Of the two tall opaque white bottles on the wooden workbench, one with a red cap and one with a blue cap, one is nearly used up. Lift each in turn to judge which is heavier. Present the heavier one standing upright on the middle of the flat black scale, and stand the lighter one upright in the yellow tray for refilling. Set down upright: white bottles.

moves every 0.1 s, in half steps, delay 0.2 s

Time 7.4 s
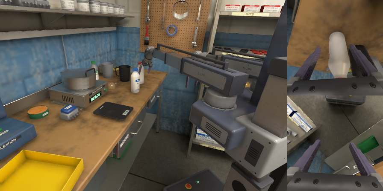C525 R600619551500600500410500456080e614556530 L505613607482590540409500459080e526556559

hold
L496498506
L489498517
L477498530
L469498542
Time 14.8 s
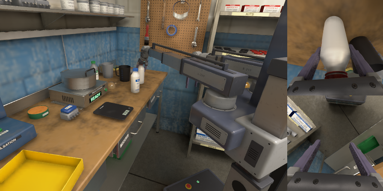C525 R600619551500600500410500457080e614557530 L496613622482590540409500459071e518557574

R501480497e500482500 L502478499e502482499
R499462498e500466500 L502460499e502466499
R499446498e500454500 L499446498e500454496
R500438500e500452500 L499436498e503452492
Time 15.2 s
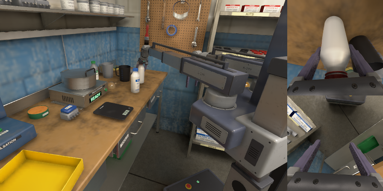C525 R600617551500600500410500456080e614555530 L496611622482590540409500459071e518555574

R502436499e500452500 L501436497e503452492
R502436499e500452500 L502438499e504452494
R501444497e500452500 L502446499e501452502
R501458497e500460500 L500460500e497460508
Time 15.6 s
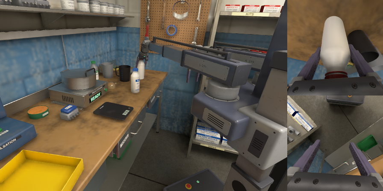C525 R600607551500600500410500456080e614545530 L496600622482589541409500459071e518545573

hold
R500494500
hold
hold
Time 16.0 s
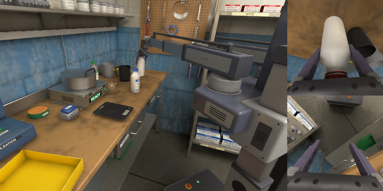C525 R600600551500600500410500456080e614538530 L496594622482590540409500459071e518538574

hold
hold
hold
hold
